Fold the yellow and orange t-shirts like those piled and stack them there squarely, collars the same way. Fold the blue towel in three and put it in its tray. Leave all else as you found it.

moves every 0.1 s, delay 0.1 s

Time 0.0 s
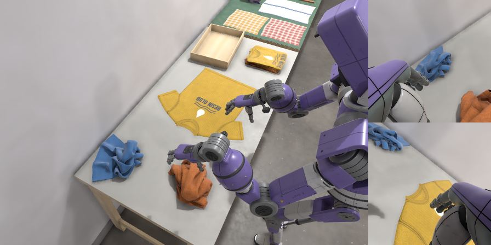C552 R565727438500600500410500544096t515488623i521606624m504606625r487607622e636730454 L504715371500600500590500456096t515512623i521394624m504394625r487393622e570720337

hold
B501498499
B503495498
B507489496
B511483494
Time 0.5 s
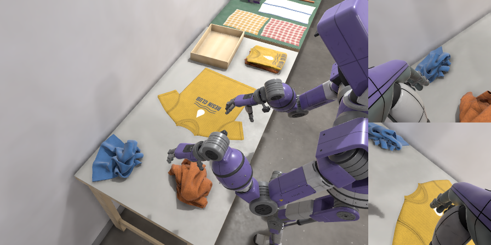C552 R565727441500600500411500545096t515488623i521606624m504606625r487607622e636730457 L504715374500600500589500455096t515512623i521394624m504394625r487393622e569720340

B514478492
B516474490
B518471489
B520468488
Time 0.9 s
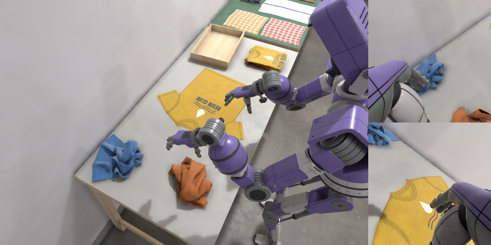C552 R566727457500600500412500547096t515488623i521606624m504606625r487607622e637730470 L502715392500600500588500453096t515512623i521394624m504394625r487393622e567720355

B521466487
B523464486
B523463486
B522463487
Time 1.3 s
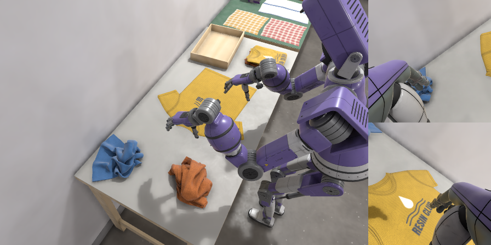C552 R567727479500600500414500551096t515488623i521606624m504606625r487607622e639730489 L501715416500600500586500449096t515512623i521394624m504394625r487393622e564720377

B521465487
B520468488
B518472489
B516475491
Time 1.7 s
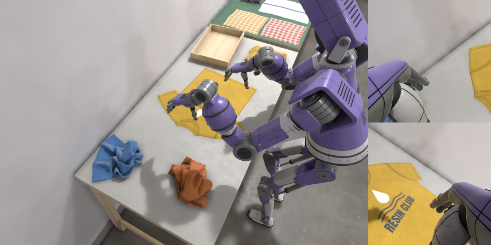C552 R570727499500600500416500554096t515488623i521606624m504606625r487607622e641730506 L501715439500600500584500446096t515512623i521394624m504394625r487393622e563720397

B513479492
B510484494
B507489496
hold
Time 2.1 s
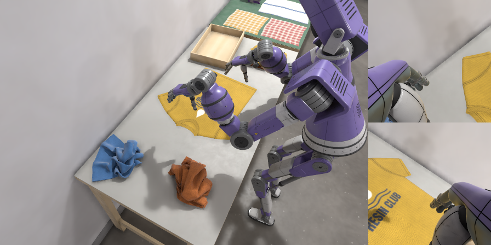C552 R571727509500600500417500556096t515488623i521606624m504606625r487607622e643730515 L502715450500600500583500444096t515512623i521394624m504394625r487393622e562720407

hold
hold
hold
hold
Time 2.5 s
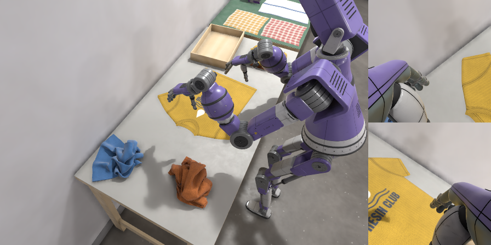C552 R571727508500600500417500556096t515488623i521606624m504606625r487607622e643730515 L502715450500600500583500444096t515512623i521394624m504394625r487393622e562720407

R501503503t500501500i500499500m500499500r500499500 L502503501t500499500i500501500m500501500r500501500
R503505504t500506501i500494501m500493500r500493500 L505507500t500494501i500506501m500507500r500507500
R506509506t500511501i500489501m500488500r500488500 L508513500t500488501i500511501m500512500r500512500
R508512509t500515501i500486501m500488500r500488500 L511517500t500485501i500514501m500512500r500512500
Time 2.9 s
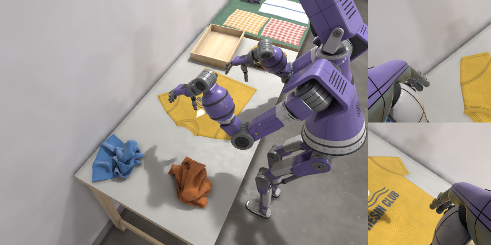C552 R572729510500600500417500556090t515494624i521599625m504600625r488600622e646730516 L504718450500600500583500444090t515506624i521401625m504401625r487400622e565722407

R509515511t500513500i500488500m500488500r500488500 L513520500t500487500i500512500m500512500r500512500
R510516512500501500500t500512500i500489500m500488500r500488500 L514522500500501500500t500488500i500511500m500512500r500512500
R510517513t500513500i500489500m500488500r500488500 L515523501t500487500i500511500m500512500r500512500
R510517513t500506500i500489500m500488500r500489500 L515523501t500494500i500511500m500512500r500511500
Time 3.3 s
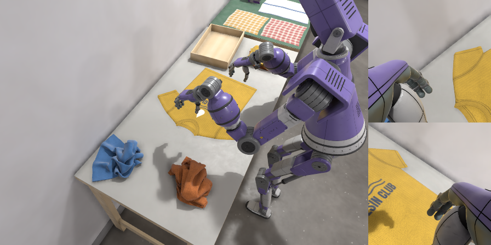C552 R576736516500600500417500556058t515510624i521583626m504584625r488584622e656732517 L510727450500600500583500444058t515489624i521417626m504416625r488416622e573728404

R510517513t500504500i500495500m500495500r500495500 L515523501t500496500i500505500m500505500r500505500
R510517512t500503500i500497500m500496500r500496500 L515523500t500497500i500503500m500504500r500504500
R510516512 L515522500
R510517513500501500500i500497500 L515523501i500503500
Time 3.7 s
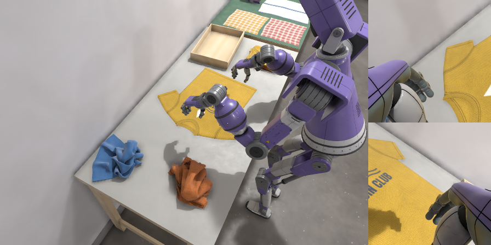C552 R581744521500600500417500556046t515516624i521577626m504577625r488577622e666732519 L516737450500600500583500444046t515484624i521423626m504423625r488422622e583733400

R509516513t501514498i500491499m500495499 L515523501500501500500t501486498i500509499m500505499
R510517513t500503500i500498500m500499500 L515523500t500497500i500502500m500501500
R510517513t500499500i500502500 L515524500t500502500i500498500m500499500
R510517513 L515523501
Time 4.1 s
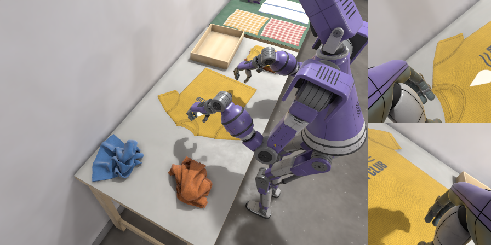C552 R585751526500600500418500557038t515521624i521573625m504575625r488577622e674732519 L522747450500600500582500443038t515479624i521427625m504425625r488423622e593736397

R510517513m500501500 L515523501m500499500
R510517512500501500500i500501500 L515523501500501500500i500499500e518502489
R509515511t500499500 L514521500e513500484
R508513510 L512519499e511499486
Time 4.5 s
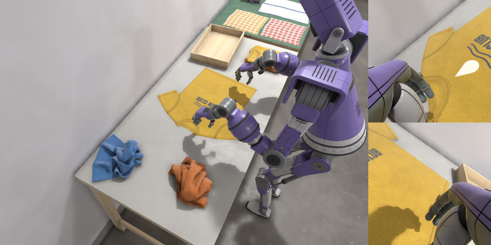C552 R589758532500600500418500558043t515518624i521576625m504576625r488577622e682730520 L529756451500600500582500442044t515483624i521424625m504424625r488423622e601737392

R506510508 L509514500
R504506506 L506509501
R502504503 L503505501
hold
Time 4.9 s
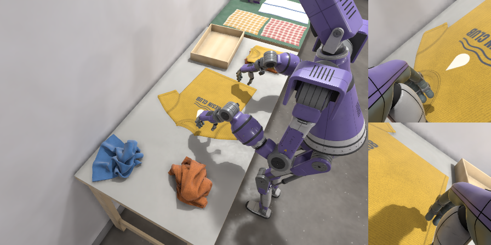C552 R591761534500600500418500558043t515518624i521576625m504576625r488577622e685729520 L532761451500600500582500442044t515483624i521424625m504424625r488423622e604737390

hold
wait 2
R500502500 L500502500
R500504500 L500504500
R500507500 L500507500
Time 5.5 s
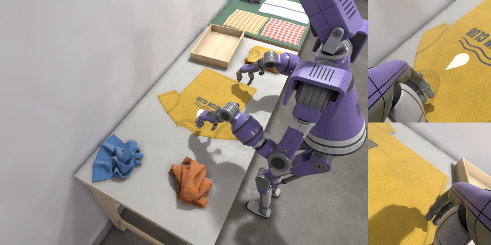C552 R591762534500600500418500558043t515518624i521576625m504576625r488577622e685729520 L532762451500600500582500442044t515483624i521424625m504424625r488423622e604737390

R500509500 L500509500
R500511500 L500511500
R500511500 L500512499
R500511499e502500500 L500511500
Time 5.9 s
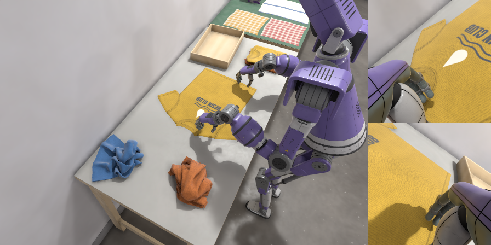C552 R591766534500600500418500558043t515518624i521576625m504576625r488577622e686730519 L532766451500600500582500442044t515483624i521424625m504424625r488423622e606737389

R500510499 L500509500
R500507500 L500507500
R500504500 L500505500
R500503500
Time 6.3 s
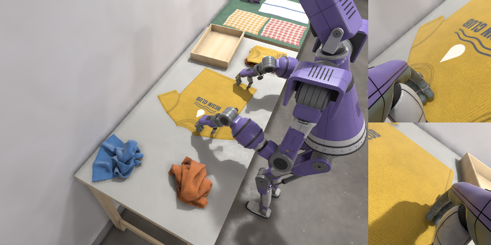C552 R591769534500600500418500558043t515518624i521576625m504576625r488577622e686730519 L532769451500600500582500442044t515483624i521424625m504424625r488423622e607737389

hold
hold
hold
R500501500 L500501500
L500502500
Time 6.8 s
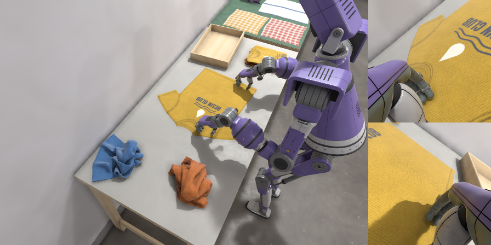C552 R591770534500600500418500558043t515518624i521576625m504576625r488577622e686730518 L532770451500600500582500442044t515483624i521424625m504424625r488423622e607737389

R500502500 L500503500
R500503500
hold
Rm500501500 L500503500
hold
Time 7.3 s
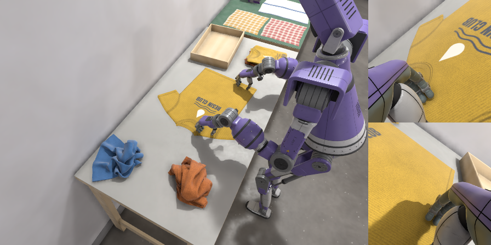C552 R591770534500600500418500558043t515517624i521576625m504576625r488577622e686730518 L532770451499600500582501442044t515483624i521424625m504424625r488423622e607737389

Li500499500
Rt500503500i500497500m500498500r500497500 Lt500497500i500502500m500502500r500503500
Rt500505500i500495500m500496500r500495500 Lt500495500i500505500m500504500r500505500
Rr500495500 Lr500505500
Rt500504500i500495500m500496500r500495500 Lt500496500i500505500m500504500r500505500
Rt500504500i500495500m500496501r500495500 Lt500496500i500505500m500504500r500505500
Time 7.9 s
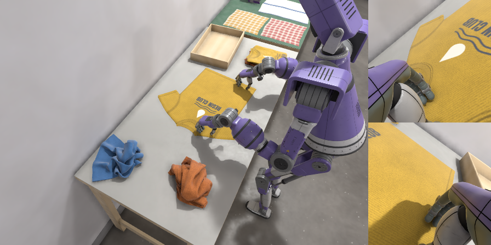C552 R591770534500600500418500558035t515521624i521571625m504572625r488571622e686730518 L531770451499600501582501442036t515479624i521428625m504428625r488429622e607737389

Ri500495500m500496501r500495500 Lt500496500i500505500m500504500r500505500
Rt500504500i500495500m500496500r500495500 Lt500496500i500505500m500504500r500505500
Rt500504500i500494500m500495500r500495500 Lt500496500i500505500m500504500r500505500
Rt500504500i500494500m500495500r500495500 Lt500496500i500505500m500504500r500505500
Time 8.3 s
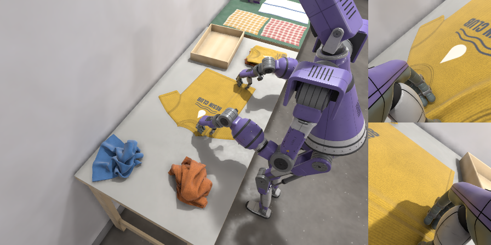C552 R591770534500600500418500558026t515525624i521566626m504566625r488565622e686730518 L531770451499600501582501442027t515476624i521434625m504433625r488435622e607737389

Rt500504500i500494500m500495500r500495500 Lt500495500i500505500m500504501r500505500
Rt500505500i500494500m500495500r500495500 Lt500495500i500505500m500504501r500505500
Rt500505500i500494500m500495500r500495500 Lt500495500i500505500m500504500r500505500
Rt500505500i500494500m500495500r500494500 Lt500495500i500505500m500505500r500505500
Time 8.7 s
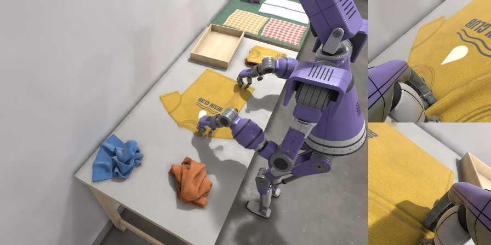C552 R591770534500600500418500558015t515529624i521559626m504560625r488559622e686730518 L531770451499600501582501442017t515470624i521439626m504438625r488441622e607737389

Rt500505500i500493499m500495500r500494500 L501503499t500495500i500506500m500505500r500505500
Rt500505500i500493499m500495500r500494500 Lt500495500i500506500m500505500r500505500
Rt500506500i500493499m500495500r500494500 Lt499495500i500506500m500505500r500505500
Rt500506499m500495500r500494500 Lt499495500i500506500m500505500r500506500
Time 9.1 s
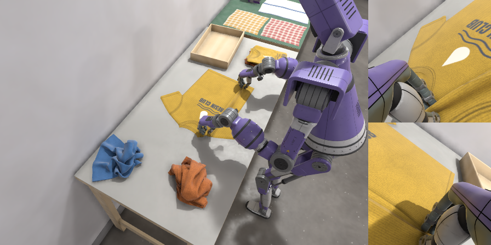C552 R591770534500600500418500558004t515533625i521552626m504554625r488551622e686730518 L532770451499600501582501442005t516465625i521446626m504445625r488447622e607737389

Rt500507499i500495499m500495500 Lt499494500i500506499m500505500r500506500
Rt500503499m500495500 Lt500493500i500506499m500505500
Rt500505499i500498499m500499500 Lt500497499i500506498m500506499
Rt502522492i498488495m500495497 Lt500493498i500504499m500502499
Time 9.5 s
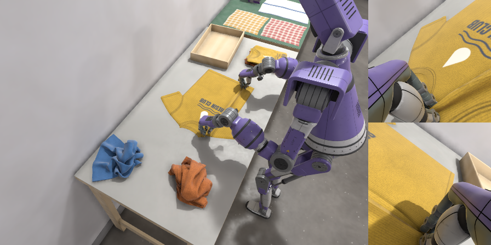C552 R591770534500600500418500558002t515533625i522550626m504550626r488547622e686730518 L532770451499600501582501442002t515465626i522449626m504448627r487453622e607737389

Rt504538482i497480490m501491494 Lt501476491i498513495m500507496
Rt507547472i497473485m501487492 Lt504459481i497521490m501511494
Rt507546473 Lt507450470i496529484m501515491
hold
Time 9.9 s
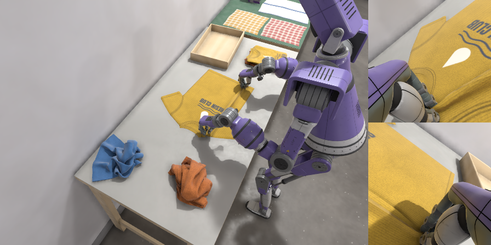C552 R591770534500600500418500558000t515536625i521551626m505550625r488547622e686730518 L532770451499600500582501442000t516463626i521449626m506448626r487453622e607737389

Ri497472485
hold
hold
Rt506546473
hold
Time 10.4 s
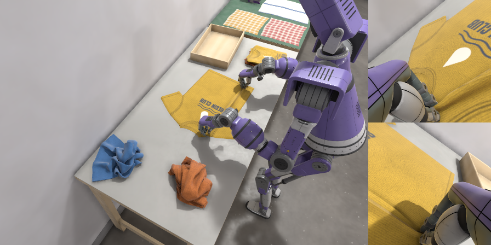C552 R591770534500600500418500558000t515536625i521550626m505550625r488547622e686730518 L532770451499600500582501442000t516463625i522449626m507448626r487453622e607737389

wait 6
R500500501 L500501500
R500497501501500500500 L500498500
R500492502501500501500 L499493500501500501500
R500488501501500502500 L499488500
R500485501501500502500 L498485500501500502500
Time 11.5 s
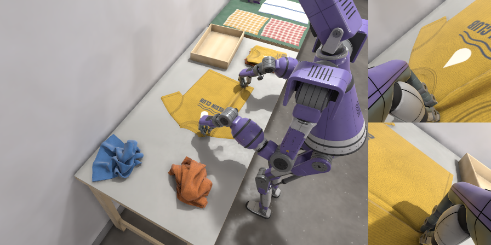C552 R591768535499600501418499558000t515536625i521551626m505550625r488547622e687730519 L531768451499600501582502442000t516463625i522449626m507448626r487453622e606737389

R499484502502500502500 L497484500501500502500
R498483503502500503500 L497483501502500503500
R498484503502500503500 L497483501502500503500
R498485502502500503500 L497484501502500503500
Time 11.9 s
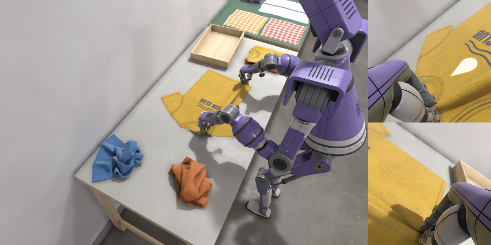C552 R590761536495600503419494558000t515536625i521551626m505550625r488547622e687729520 L530761451495600503581506442000t516463625i522449626m507448626r487453622e605737389

R497484502503500503500 L497484502503500503500
R496485503503500503500 L496485503503500503500
R495485503502500503500 L495485503502500504500
R495486503502500503500 L495486503502500504500
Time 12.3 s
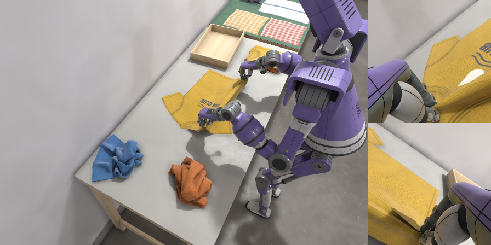C552 R588753537490599507419487557000t515536625i521551626m505550625r488547622e686729521 L528753452489599507581513443000t516463625i522448626m507448626r487453622e604737389

R496488503502500503500 L496488503502500503500
R496491503502500503500 L497491503502500502500
R497494502 L497494502
R499497501
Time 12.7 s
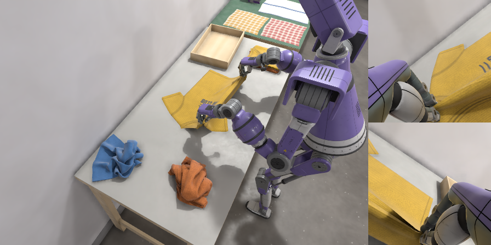C552 R587749538486599510420483557000t515536625i521551626m505550625r488547622e685729522 L527749454486599510580517443000t516463625i522448626m507448626r487453622e602737390

hold
R500500500
hold
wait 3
R499498501500500501500 L499498501500500501500
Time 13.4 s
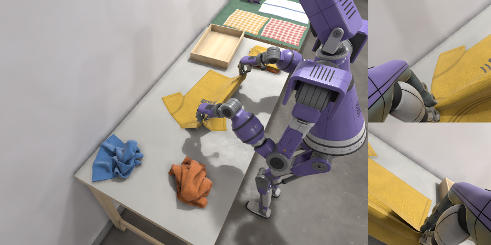C552 R586749538486599510420483557000t515536625i521551626m505550625r488547622e685729522 L526749454486599510580517443000t516463625i522448626m507448626r487453622e602737390

R497496502 L497495502501500501500
R495492504501500501500 L495492504501500502500
R493489505502500502500 L493490505501500502500
R492487506502500503500 L492487506502500502500
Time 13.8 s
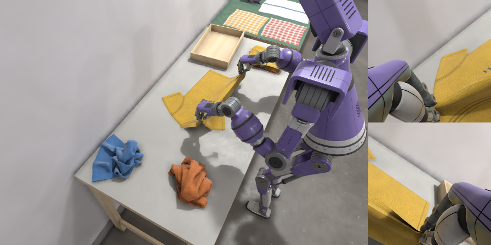C552 R584745540484598511420480557000t515536625i521551626m505550625r488547622e683729523 L524745455484598511580520443000t516463625i522448626m507448626r487453622e600737391

R491487506502500503500 L491486506502500502500
R490487507502500502500 L490487507502500503500
R490487507502500502500 L489488507502500503500
R490488507502500503500 L489488507502500503500
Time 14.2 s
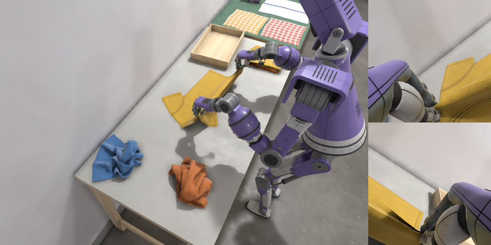C552 R580740543480597514421476556000t515536625i521551626m505550625r488547622e678728525 L520740459480597514579524444000t516463625i522448626m507448626r487453622e596737394

R489488508502500503500 L489487507502500503500
R489489508501500502500 L489488508
R489490508501500502500 L489490508501500502500
R488489509501500502500e489496507 L488490508501500502500
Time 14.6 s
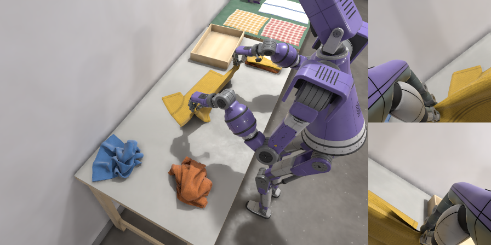C552 R575735547477596516422472555000t515536625i521551626m505550625r488547622e674728527 L515735462477596516578528445000t516463625i522448626m507447626r487453622e590736398

R488489508501500502500e488495508 L488490508501500502500
R488491508501500502500 L488490509501500502500
R487491509501500502500 L487491509502500502500
R487491510 L487491509
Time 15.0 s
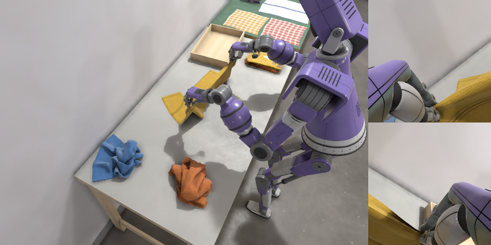C552 R569730550474595518423469555000t515536625i521551626m505550625r488547622e668726530 L509730466474595518577531445000t516463625i522448626m507447626r487453622e585734402

R487492509502500501500 L487491509501500501500
R488493509502500502500 L487492508501500502500
R489493508 L489494507
R492495506 L492495506501500501500
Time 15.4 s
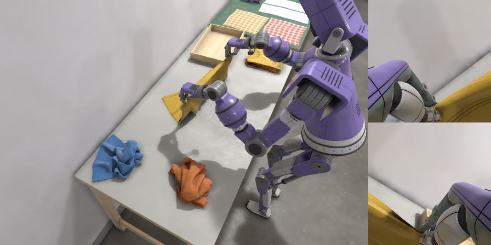C552 R564727554473594519423467554000t515536625i521551626m505550625r488547622e663725532 L504727470473594519577533445000t516463625i522448626m507447626r487453622e580732405

R494497504 L494497504
R497498502501500501500 L497498502
hold
hold
